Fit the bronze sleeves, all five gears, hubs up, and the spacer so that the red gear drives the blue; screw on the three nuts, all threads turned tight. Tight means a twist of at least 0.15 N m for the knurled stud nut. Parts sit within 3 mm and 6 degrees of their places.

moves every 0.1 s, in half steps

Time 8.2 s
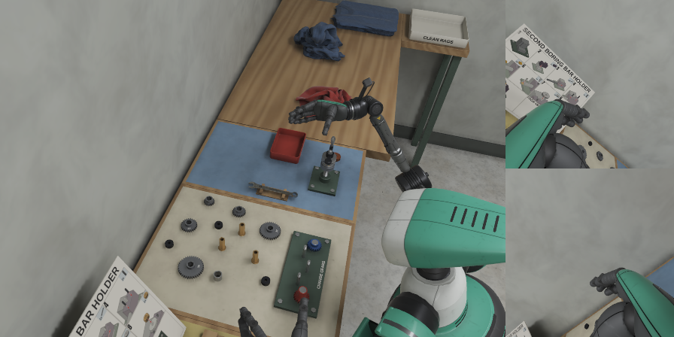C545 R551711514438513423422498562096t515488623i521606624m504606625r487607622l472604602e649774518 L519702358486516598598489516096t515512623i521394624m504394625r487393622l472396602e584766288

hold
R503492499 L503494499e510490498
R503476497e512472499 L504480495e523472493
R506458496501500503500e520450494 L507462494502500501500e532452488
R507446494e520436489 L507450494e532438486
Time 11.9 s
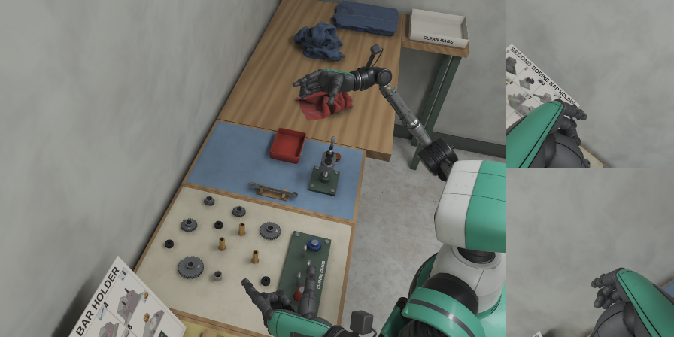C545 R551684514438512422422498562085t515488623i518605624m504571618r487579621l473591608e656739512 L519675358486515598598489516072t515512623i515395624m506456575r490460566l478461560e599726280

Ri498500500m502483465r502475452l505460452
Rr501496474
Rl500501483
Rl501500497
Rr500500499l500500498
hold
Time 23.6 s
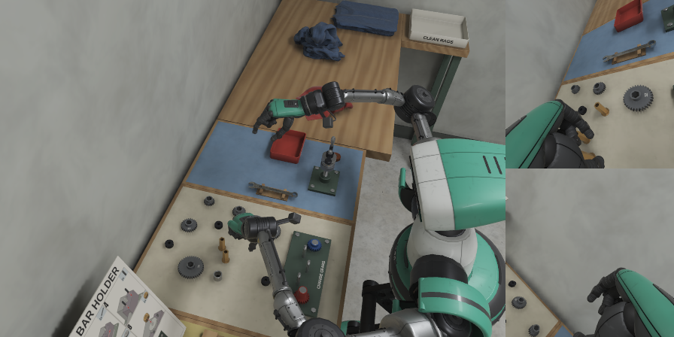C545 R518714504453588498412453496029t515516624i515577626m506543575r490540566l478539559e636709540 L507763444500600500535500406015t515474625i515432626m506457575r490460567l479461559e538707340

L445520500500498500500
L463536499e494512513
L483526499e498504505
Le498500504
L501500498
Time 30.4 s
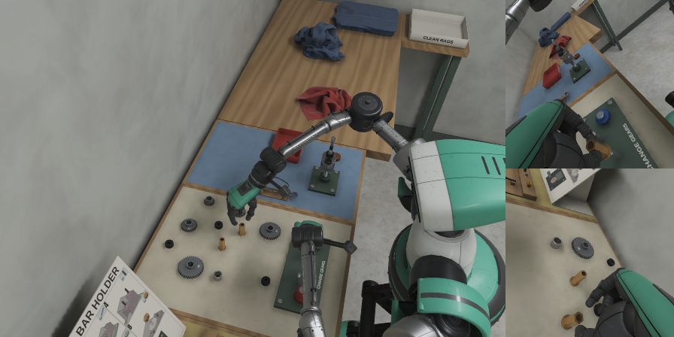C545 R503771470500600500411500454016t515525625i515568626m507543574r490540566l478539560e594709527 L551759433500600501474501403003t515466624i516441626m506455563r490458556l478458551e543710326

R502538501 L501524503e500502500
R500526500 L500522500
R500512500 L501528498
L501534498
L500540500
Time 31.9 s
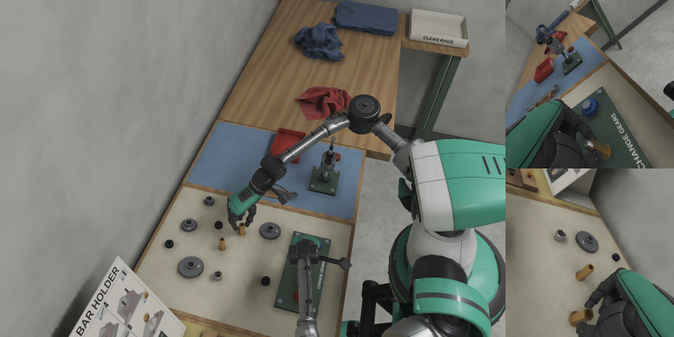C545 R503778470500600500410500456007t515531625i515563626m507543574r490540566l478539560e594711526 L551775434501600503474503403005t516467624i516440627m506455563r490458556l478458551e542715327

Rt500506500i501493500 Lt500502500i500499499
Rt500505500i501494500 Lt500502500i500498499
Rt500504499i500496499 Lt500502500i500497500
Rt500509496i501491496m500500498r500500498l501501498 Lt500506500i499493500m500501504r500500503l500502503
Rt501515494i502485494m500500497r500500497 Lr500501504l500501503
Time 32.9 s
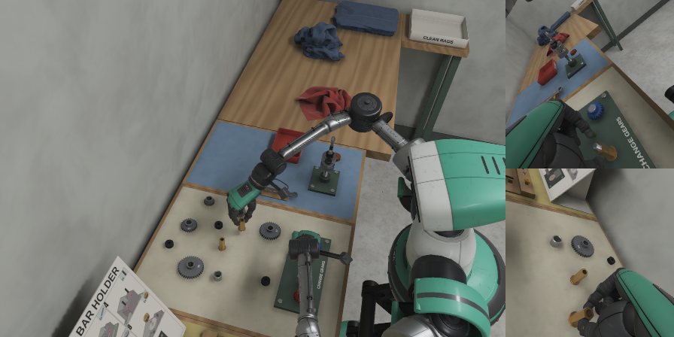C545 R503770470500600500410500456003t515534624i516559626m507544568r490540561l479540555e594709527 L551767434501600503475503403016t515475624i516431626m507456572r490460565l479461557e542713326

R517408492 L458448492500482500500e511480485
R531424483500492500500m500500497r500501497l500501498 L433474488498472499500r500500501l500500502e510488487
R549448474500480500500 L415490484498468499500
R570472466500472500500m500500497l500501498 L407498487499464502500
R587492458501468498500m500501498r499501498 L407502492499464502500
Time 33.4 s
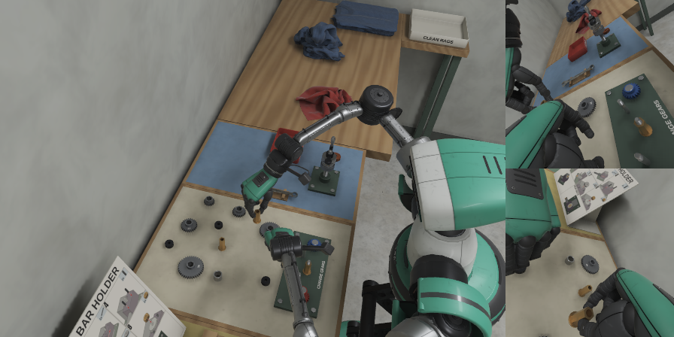C545 R516756464500600500418500443003t515534624i516559626m507544564r490541557l479541552e601704530 L530763431500600502502502400016t515475624i516431626m507456574r490460566l479461560e545710323

R594498452501466498500e534504517 L410498501497464501500e494490513
R594500450498466499500e532502516 L414500512497464501500e486484527
R591502453498468499500m500501499r500502499l500501499e528506515 L415500528499464502500e480486539
R585500457498470499500e526502511 L414498545499464502500e476482559
R581508460499476497500e518506508 L417498559499464502500
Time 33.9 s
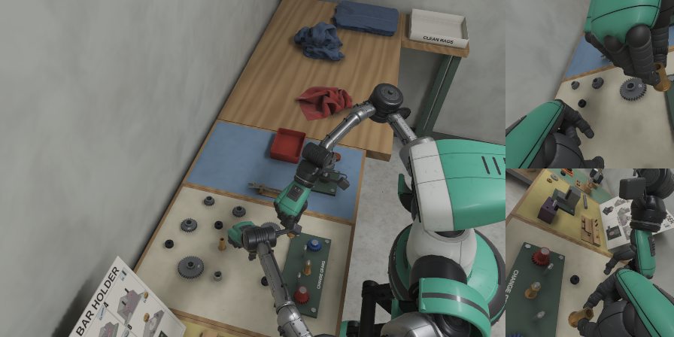C545 R538756452499600500436499423004t515534624i516559626m507545563r490543556l478542551e610705534 L509763436500600501532501405016t515475624i516431626m507456574r490460566l479461560e541707332

R574514463501484498500e513506506 L421498570499464502500
R554514472501492498500e507504503 L432504570499464502500
R525506487e507498503 L444508563499466502500
Re502500501 L457524549500470500500
L467548536502478501500
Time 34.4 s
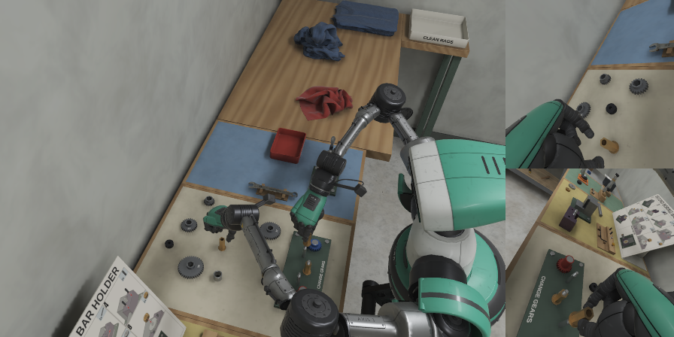C545 R550758447500600500442500418004t515534624i516559626m507545563r490543555l478542551e612706535 L490766453501600500562499421016t515475624i516431626m507456574r490460566l479461560e535705354

R498498499 L479548523501486503500
L493528510
hold
hold
hold
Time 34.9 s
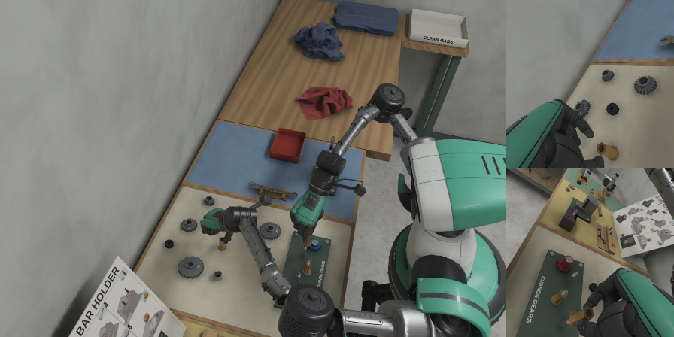C545 R550758447500600500442500418004t515534624i516559626m507545563r490543555l478542551e612706535 L489771455500600500565500424016t515475624i516431626m507456574r490460566l479461560e535708358

hold
R499512502497500503500 L502514501
R498524504494500504500 L505528502500498500500
R499526502 L505534502
R500522500 L502528501
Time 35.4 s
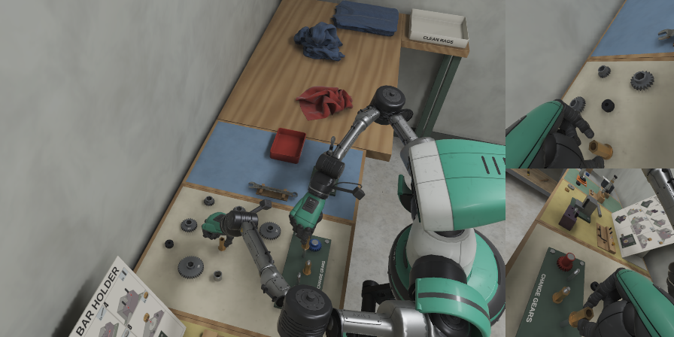C545 R549763447499600497442497418004t515534624i516559626m507545563r490543555l478542551e613708536 L489777455500600500566500425016t515475624i516431626m507456574r490460566l479461560e534710359

R500524500t503516495 L501516498
R500530500
R500538500
R500542500 L502498501
R500540500e494508499
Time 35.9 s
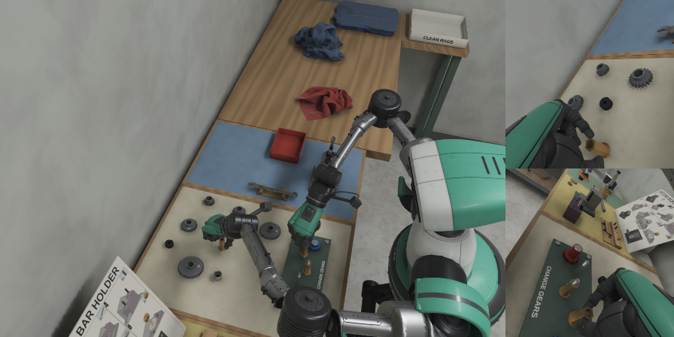C545 R549772447499600497442497419004t516534624i516559626m507545563r490543555l478542551e612712536 L489778455500600500566500425016t515475624i516431626m507456574r490460566l479461560e534711359

R500532500e493506497
R500516500e496504498
hold
hold
hold
Rt501512496i501488496 Lt500497500i499503500
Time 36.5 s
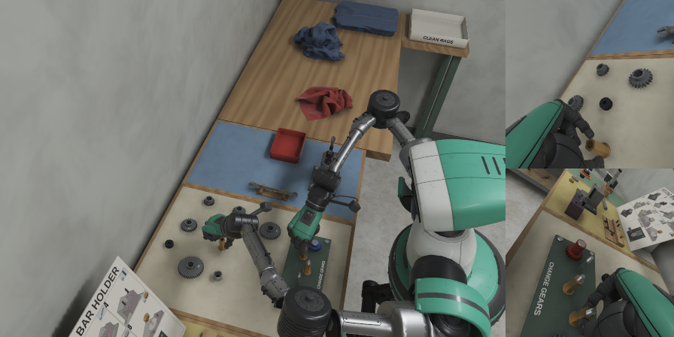C545 R549775447499600497442497418004t516534624i516559625m507545563r490543555l478542551e611712536 L489778455500600500566500425016t515475624i516431626m507456574r490460566l479461560e534711359

Rt500504499i500496499 Lt500495500i499506500
R500502500t500499500i500501500 Lt500495500i500506500
Rt500499500 Lt500495500i501507500
Rt500498500i500502500 Lt500496500i501506500
Rt500498500i500502500 Lt500496500i501506500
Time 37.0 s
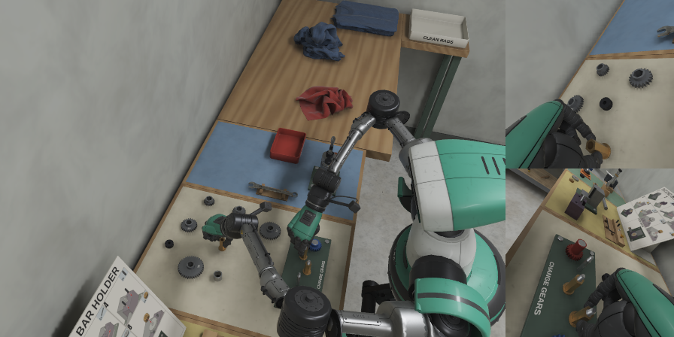C545 R549776447499600498442497418008t516531625i516561626m507545563r490543555l478542551e611712536 L489778455500600500566500425005t515468625i516440626m507456574r490460566l479461560e534711359

Rt500495500i500506500m500500502r500499501l500499501 Lt500498499i500504499
Rt500492500i500509500m500501504r500499502 Lt501492497i501509496m500500499r500500498l500500499
Rt499493500i499507500m500499505r500498506l501498505 Lt501486495i502514494m500500497r500500497l501500497
Ri499504500m499500506r500499504l501499504 Lt502483494i503515494r500500497
Rm499499505r500499506l501499506 Lt502484495m500500497r500500497l501499497
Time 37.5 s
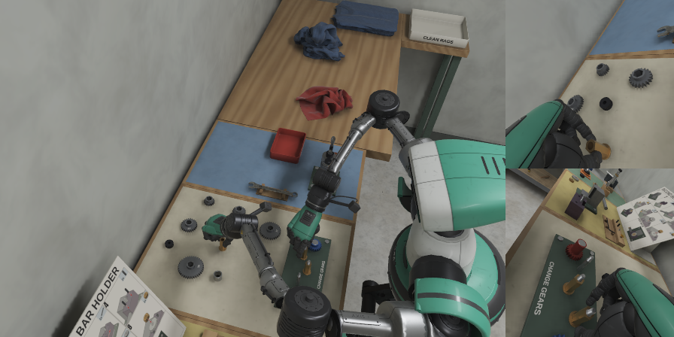C545 R549776447499600498442497418020t515523625i515571626m506545569r490541561l478540555e611712536 L489778455500600500566500425003t515467624i516442625m507456571r490460563l479461557e534711359

Rr500499505 Lm500500497r500500497l501500497
R500492500m500500502l500499503 L500492500m500500497r500500497l500500498
R500458500m500500502 L500462500m500500497r500500497l500500498e504476500
R498426505500502500500r500500501l500500501 L503426499
R486434531500510500500 L511408496m500500497r500499497l500499498
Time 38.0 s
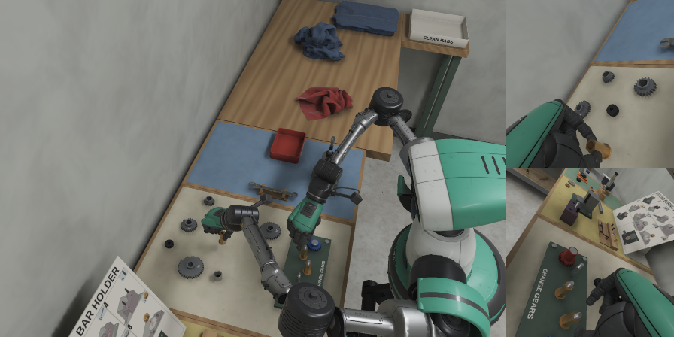C545 R548765448498600498441497419020t515522625i515571626m506544573r490540565l478539559e613710536 L490768455500600500566500425003t515467624i517442625m507456567r490460559l479461554e535706358

R471462559500520500500m500500501 L521414487500496500500
R457484582500526500500 L539436476500474500500m500500497l500499498
R450496592500528500500m500499501 L559462465499448497500e523438477
R451500594501530498500 L577482455499436497500m500499498r500499499l500499499
R451500594501530498500m500500501e521504507 L586494449500432500500
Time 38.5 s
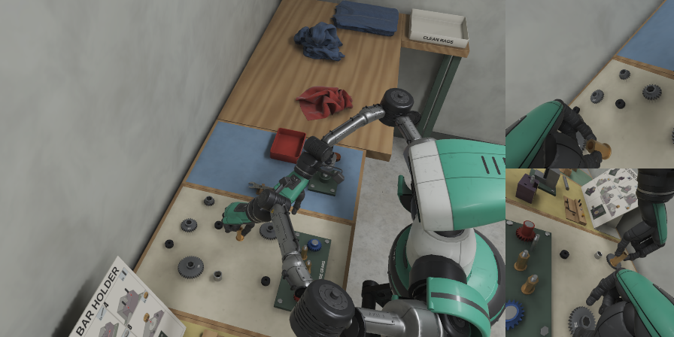C545 R536762471499600497422497437020t515522625i515571626m506543574r490540566l478539559e622712539 L504756446500600500589500454004t515467624i517442625m507455563r490459557l478459551e540693352

R450498594502532501500e514500504 L591500444500430500500
R446498592502532501500e504500502 L592502445498430499500r499498499l500499500
R438500584503534499500e486498498 L594502446497430497500
R429500571503536499500e469492495 L592502447499432497500
R419500554502538501500e454486486 L584504450498436499500
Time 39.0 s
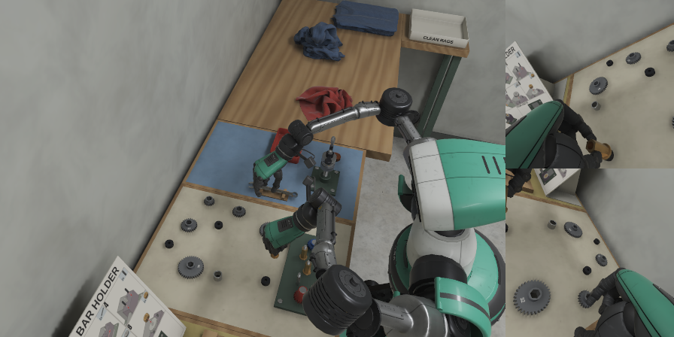C545 R522762492499600499408499461020t515522625i515571626m506544574r490540566l478539559e620712538 L527756433500600501599500510004t515467624i517442625m507455563r490457556l478458551e545683353

R412500535502538501500e438480477 L576506453496442498500
R403498512502536501500e420476469 L571510457497458497500
R397498491502536501500e407478459 L564514460499476497500
R396498473502534501500e403478448 L540512474498488499500
R399498457502532501500
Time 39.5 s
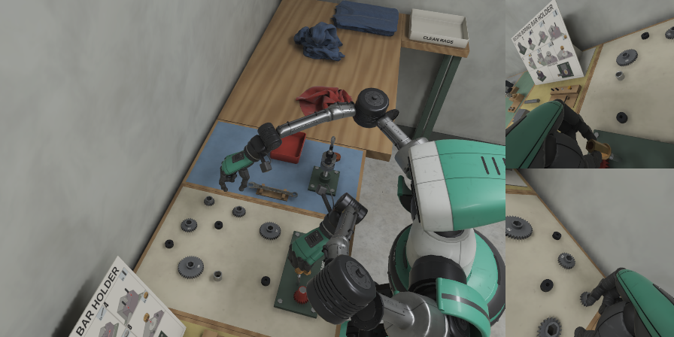C545 R493762494500600499400500496020t515522625i515571626m506544574r490540566l478539559e599706529 L544758423499600500591501542004t515467624i517442625m507455563r490457556l478458551e547680356

R402498450502530501500
R404500444501530503500 L500500500499500497500
R405500442501530503500 Lt503485495
R407502443502530501500
R421518452502528501500
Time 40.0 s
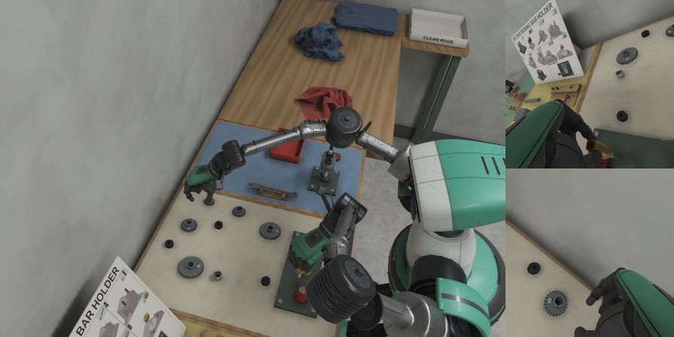C545 R468763481501600500403501524020t515522625i515571626m506544574r490540566l478539559e575707505 L544758423500600500591500542004t516467624i517442625m507455563r490457556l478458551e547680357

R441538461501524503500
R463558475501520503500e467534433
R482566486502514501500e480534456
R493544490501508503500e489522480
Re496504494
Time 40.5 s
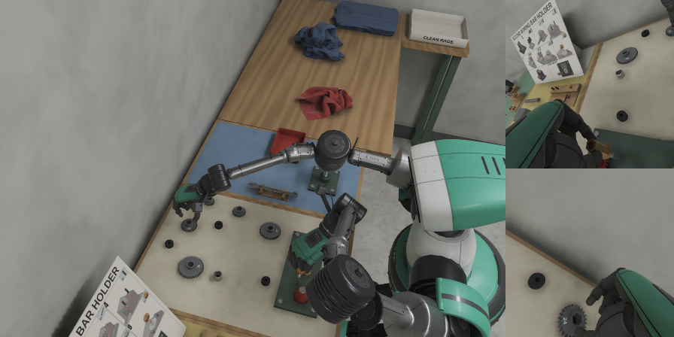C545 R461776477500600500407500538020t515522625i515571626m506544574r490540566l478539559e566716490 L544759423500600500591500542004t516467624i517442625m507455563r490457556l478458551e547680357

R501500498
hold
hold
hold
hold
R501512498 L502510501499500502500
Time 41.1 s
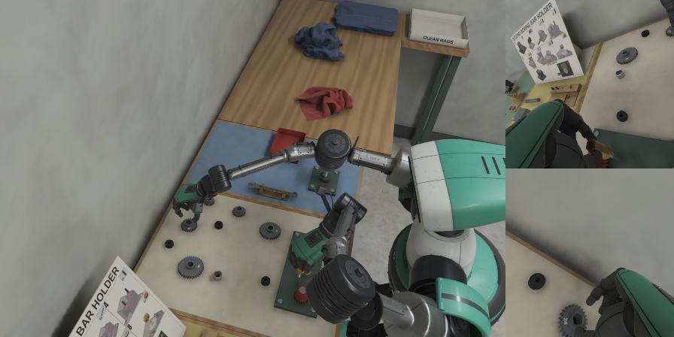C545 R461776476499600500407499537020t515522625i515571626m506544574r490540566l478539559e566715490 L544758423500600500591500542004t516467624i517442625m507455563r490457556l478458551e547680357

R503524497 L504522502497500503500
R503528497501502498500 L504526502
R502520501 L500522500
R500512500500500500500 L501524498
L501530498
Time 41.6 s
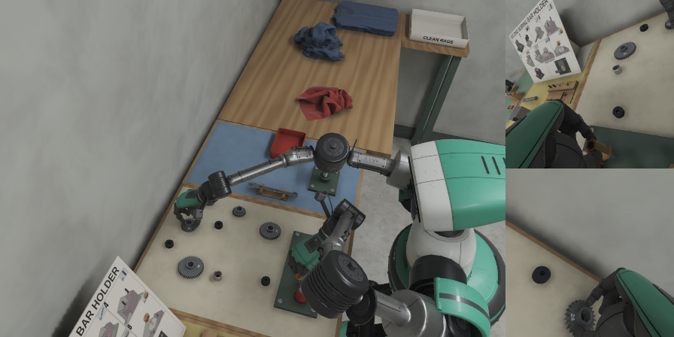C545 R462782476500600500408500538020t515522625i515571626m506544574r490540566l478539559e566718489 L544766423499600498591502542004t516467624i517442625m507455563r490457556l478458551e545682360

L501538498e495510517
L500542500
L500538500
L500530500
L501516498
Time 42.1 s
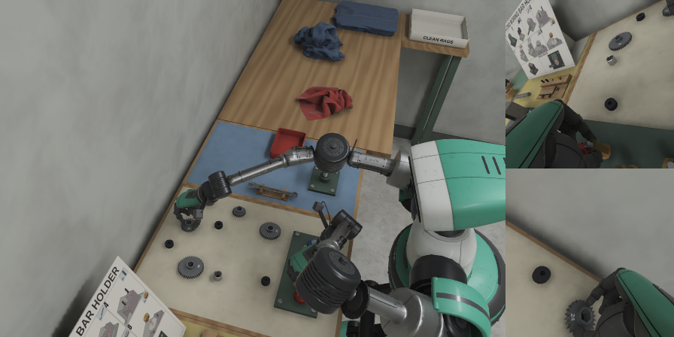C545 R462782476500600500407500538020t515522625i515571626m506544574r490540566l478539559e566718489 L544775423499600498591502542004t516467624i517442625m507455563r490457556l478458551e543686365

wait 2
L500502500
Rt500503500i500496500 Lt502488497i501510497
Rt500506500i500494500 Lt501496499i500504499
Ri500498500 Lt500501500i500499500
Rt500505499i501493498 Lt500501500i500499500
Rt500506498i501491497m500500497r500500498l501500498 Lt500502500i500498500
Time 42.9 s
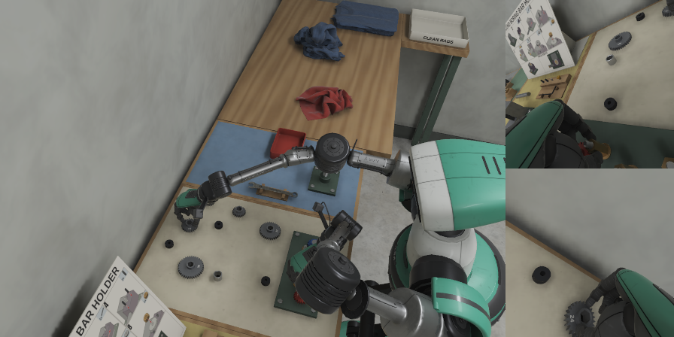C545 R462782476500600500407500538015t515527625i515569626m506544574r490540566l478539559e566718489 L544775423499600498591502542006t516469624i516440625m507455563r490457556l478458551e543686365

Rr500500497 Lt500502500i500498500
Rt501507499i501494499m500500497r500500497l501500497 Lt500506500i500493500m500500502r500501501l500501501
Rt501506499i501495499m500500497r500500497 Lt500508500i499491500m500499504r500501502l500500503
Rt501507498i501494499m500500497r500500497l500500498 Lt500506500m500502507r500502506l500501504
Rt501509498i501491498m500500497r500500497l500500498 Li499496500m500502508r500501504l501502506
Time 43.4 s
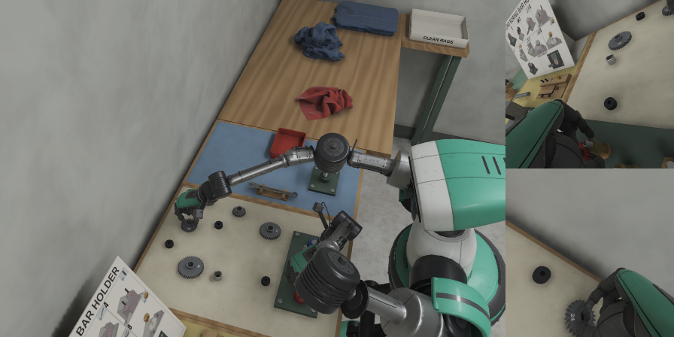C545 R462782476500600500407500538008t515530624i516562624m506544569r490540561l479539556e566718489 L544776423499600498591502542019t516477624i516431625m507455567r490458559l478458554e543686365

Rt501510497i501490497m500500497r500500497l500500498 Lm499501506r500501507l501501503
Rt501512497i501489497m500500497l500501498 Lm499500504
Rt501513496i501488496m500500497r500501498l501501498 L500492500r500501503l500500502
Rm500500497l500501498 L500458500r500500502
R503492499m500501498r500501498 L496424498r500500501
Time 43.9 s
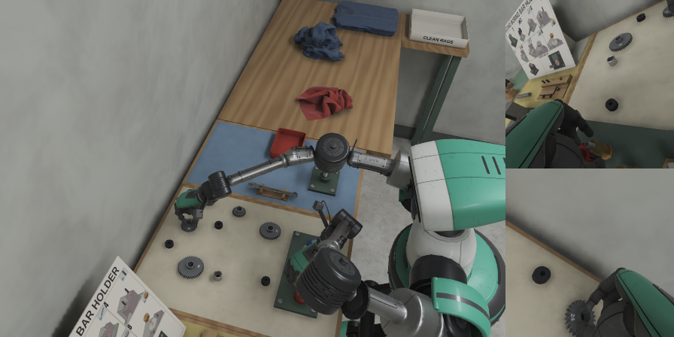C545 R461782476500600500407500538007t515531624i516561624m506544564r490541558l479540553e566718489 L544772423499600498591502542020t516477624i515429626m506457574r490460566l478460558e543685363

R503462499 L476420494499510506500
R503428499 L449434491498520514500l501501501e522472451
R510410493m500500499r499501499l500501499 L425456486496530520500e518482445
R521414487500498500500 L408472481495536526500e512496438
R540438474500490500500 L401482476496540529500e512504429
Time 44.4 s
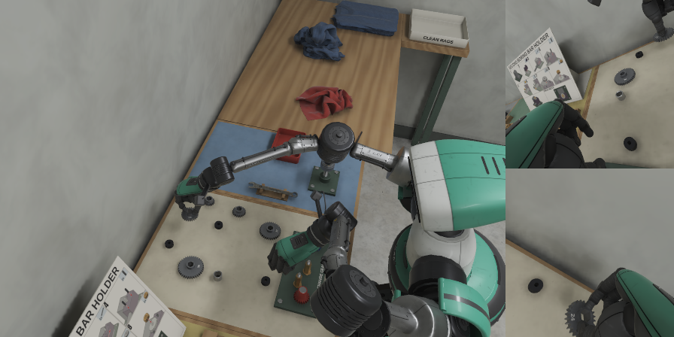C545 R464765475500600500407500537007t515531624i516561624m506545563r490542556l478541551e568709492 L528757420485599497596515523020t516478624i515429626m506457574r490460566l479461560e548679349

R561464461498480499500 L401482471497542531500e514512419
R576484453499476497500 L404482464499546532500e513538396
R584492448501474498500 L408480457503548532500e517576369
R589498443500474500500 L409484449507548534500e528614353
R590502441498474499500 L410484440509548535500e551634356
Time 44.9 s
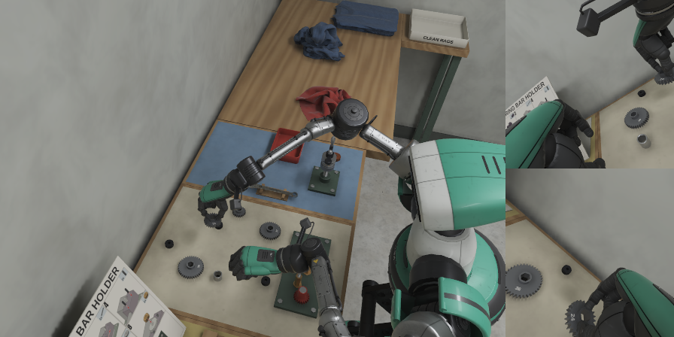C545 R484760462499600500401499517007t515531624i516561624m506545562r490542556l478542551e578699507 L501751410459591510589542483020t516478624i515429626m506457574r490460566l479461560e553694319

R590502441499474497500 L412482437511550535500e572628377
R589498443499474497500e527482523 L419482436510548533500e576596409
R589500443501474498500e526482520 L451492457505530522500e548552451
R588500445501474498500e523484517 Le516518483
R588502445499474497500 L500500500
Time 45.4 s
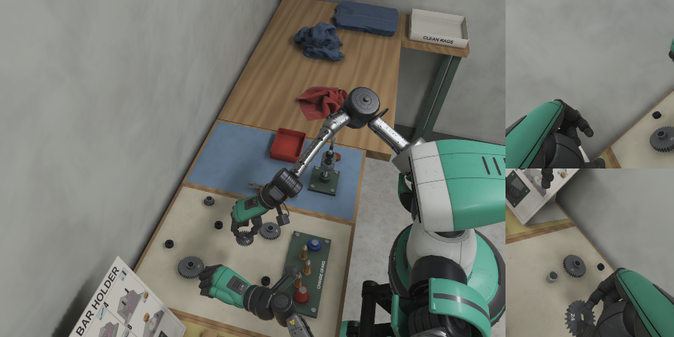C545 R505760448499600501400499495007t515531624i516561624m506545562r490542556l478542551e586694513 L484747399446579530569561461020t516478624i515429626m506457574r490460566l479461560e566714300

R588500445499474497500
R589500443498476499500 L500500500
R587500442498476499500e510488502
R581502446501476498500e504486495
R575504450501478498500e501488494
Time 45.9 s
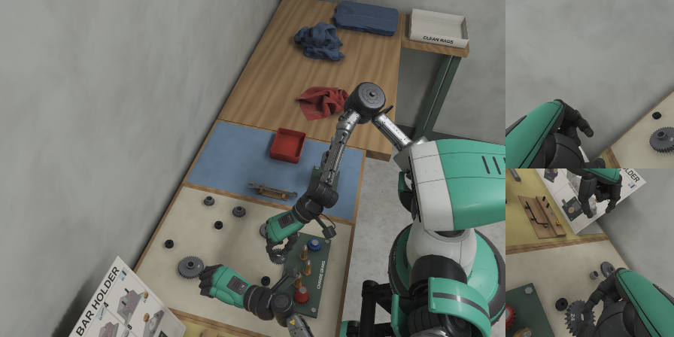C545 R531760431499600500404499471007t515531624i516561624m506545562r490542556l478542551e589692515 L484747399446579530569562461020t516478624i515429626m506457574r490460566l479461560e567714300

R569510454499482497500
R561512461498488499500t500512497r500501500
R537510477500494500500
hold
hold
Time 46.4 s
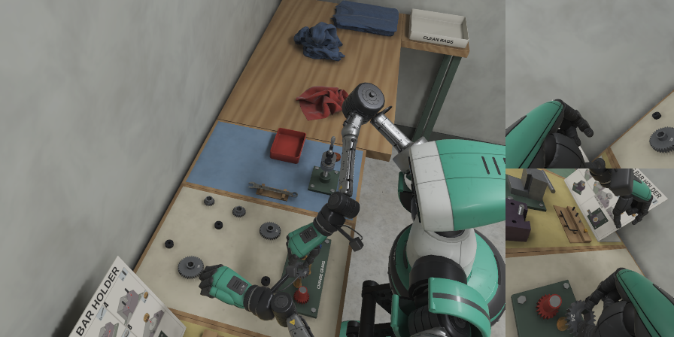C545 R543763423500600500408500462007t515531624i516561624m506545562r490543556l478542551e587691513 L485747399446579530569562461020t516478624i515429626m506457574r490460566l479461560e567715300

R499498502
R500500500498500499500
R501512498
R503526499497504501500
R503528499
